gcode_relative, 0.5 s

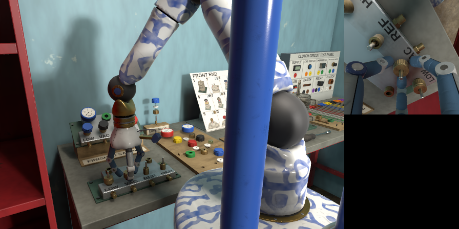R 354 251 35, 0 0 -100, -54 84 0, 32, tips 0 -24 147, 21 12 146, -21 12 146. Base. Camera -306 328 407, 91 -30 -29, -31 -95 -1

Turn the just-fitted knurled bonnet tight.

G91 G1 X0.7 Y0.4 Z-0.1 A0.2 B0.0 C63.5 S32.3
M100 (thumb) 0.0 -1.0 0.0
